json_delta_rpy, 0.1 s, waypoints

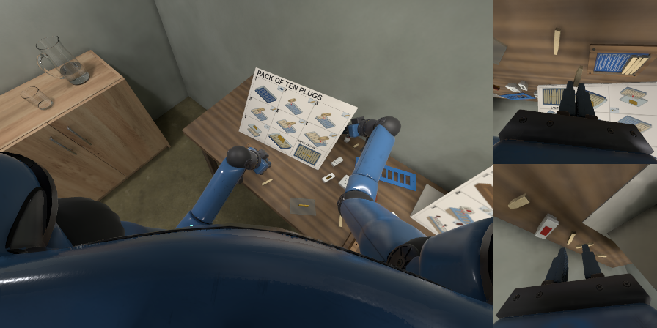R 661 -379 74, 53 24 -81, -41 91 0, 29. L 446 -38 89, 38 -43 -82, 75 67 -1, 8. Base. Camera 92 7 789, 44 5 -90, 11 -99 0

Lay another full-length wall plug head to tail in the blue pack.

{"right": {"position": {"x": -1.0, "y": 0.0, "z": 0.0}, "rotation": {"roll": 0.0, "pitch": 0.1, "yaw": -0.9}}, "left": {"position": {"x": 58.0, "y": 64.6, "z": -14.5}, "rotation": {"roll": 0.3, "pitch": 0.0, "yaw": 6.2}, "grip": 0.07}, "base": {"forward": -0.3, "left": 0.0, "turn_left": 0.0}}
